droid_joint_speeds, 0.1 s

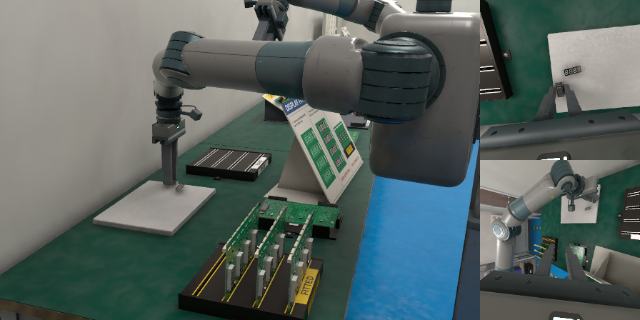R joints 111 64 -93 113 -45 67 46, 510 -199 368, -1 71 -71, 1 -71 -71, 30. L joints 92 -9 -120 48 -68 69 65, 718 -89 34, 2 1 -100, -22 98 1, 24. Torso joints 667. Base. Camera -68 1005 516, 44 -85 -30, -89 -46 1

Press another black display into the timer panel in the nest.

[0.00, 0.00, 0.00, 0.00, 0.00, 0.00, 0.00, 0.77, 0.00, 0.00, 0.00, 0.00, 0.00, 0.00, 0.00, 0.81, 0.000, 0.000, 0.000, 0.00]
